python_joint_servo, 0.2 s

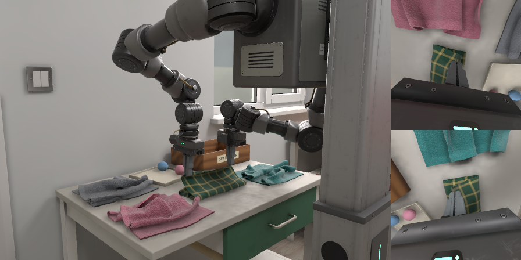R joints 11 8 -34 107 30 -113 -86, 428 -151 89, 4 0 -100, -100 -2 -4, 2. L joints 80 6 -121 98 -60 -16 93, 426 72 88, 3 0 -100, 100 3 3, 2. Torso joints 868. Base. Camera -420 796 410, 74 -66 -15, -67 -74 0
right.servo_j([0.193, 0.131, -0.599, 1.867, 0.529, -1.974, -1.503])
right.gripper.move(0.002)
left.servo_j([1.400, 0.100, -2.111, 1.716, -1.041, -0.280, 1.622])
left.gripper.move(0.002)
torso.move(0.868)
base.move(0.000, 0.000, 0.000)

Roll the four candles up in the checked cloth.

right.servo_j([0.232, 0.082, -0.547, 1.753, 0.525, -1.989, -1.563])
right.gripper.move(0.000)
left.servo_j([1.384, 0.099, -2.107, 1.596, -1.021, -0.167, 1.518])
left.gripper.move(0.005)
